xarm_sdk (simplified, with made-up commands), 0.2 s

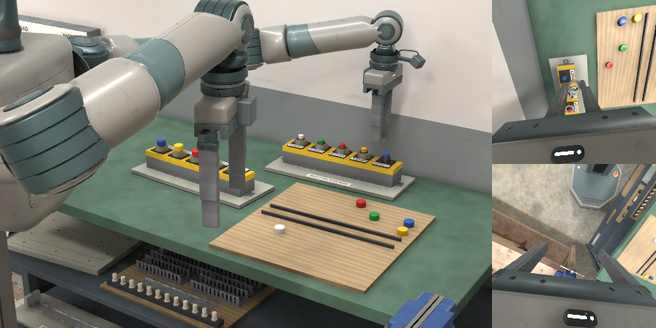R 495 -166 311, 0 0 -100, 0 100 0, 128. L 646 633 137, -1 -1 -100, -27 -96 2, 32. Base. Camera 807 -1221 820, -24 89 -38, 97 25 0
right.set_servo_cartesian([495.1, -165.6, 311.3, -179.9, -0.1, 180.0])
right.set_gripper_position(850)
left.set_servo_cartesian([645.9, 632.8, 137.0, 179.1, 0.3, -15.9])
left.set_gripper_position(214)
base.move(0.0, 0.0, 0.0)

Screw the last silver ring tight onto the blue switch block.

right.set_servo_cartesian([495.0, -165.5, 311.3, -180.0, -0.1, 180.0])
left.set_servo_cartesian([662.9, 655.5, 114.3, 179.7, 0.2, -7.9])
left.set_gripper_position(0)
base.move(0.0, -0.1, 0.0)
